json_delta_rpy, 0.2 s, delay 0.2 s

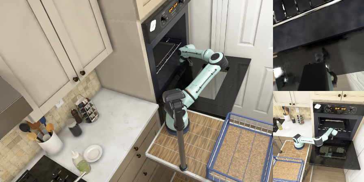R 498 -631 1061, 53 0 -85, -6 -100 -3, 40. Camera -208 779 2213, 51 -56 -66, -83 -52 -20

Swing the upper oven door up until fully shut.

{"arm": {"position": {"x": -44.4, "y": 14.5, "z": -2.7}, "rotation": {"roll": 1.9, "pitch": -1.6, "yaw": -2.5}}}
